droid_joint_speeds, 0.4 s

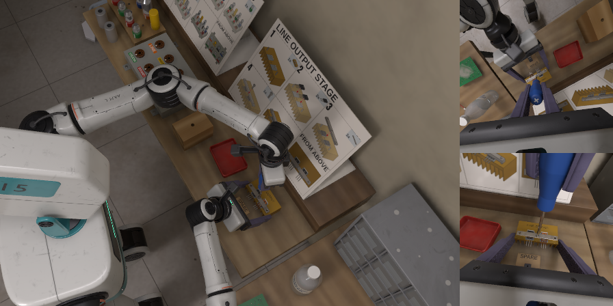R joints 62 17 -85 105 -161 80 76, 534 22 28, 69 15 -71, 21 -98 0, 112. L joints 99 6 -86 60 -85 98 -136, 546 24 183, 0 0 -100, 18 98 0, 27. Torso joints 303. Base. Camera 258 -380 1415, 17 38 -91, 95 -32 4

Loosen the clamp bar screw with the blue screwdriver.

[0.00, 0.00, 0.00, 0.00, 0.00, 0.00, 0.00, 0.21, 0.00, 0.00, -0.03, 0.00, 0.02, -0.02, 1.32, 1.00, 0.000, 0.000, 0.000, 0.000]
